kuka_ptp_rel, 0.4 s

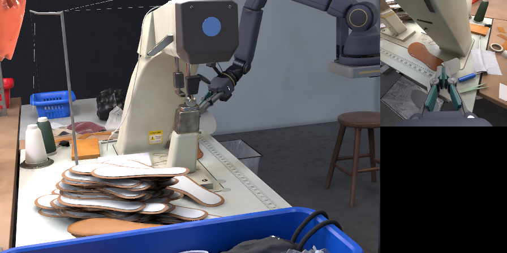R joints 43 64 -4 100 99 60 19, 571 -199 856, 77 41 -49, 47 -88 0, 2. Camera 1061 1743 1297, -22 -94 -24, -97 24 -5

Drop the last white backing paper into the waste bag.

PTP_REL {A1 0.23, A2 -0.39, A3 0.10, A4 0.99, A5 0.66, A6 -0.16, A7 0.21}
GRIP(2.9)
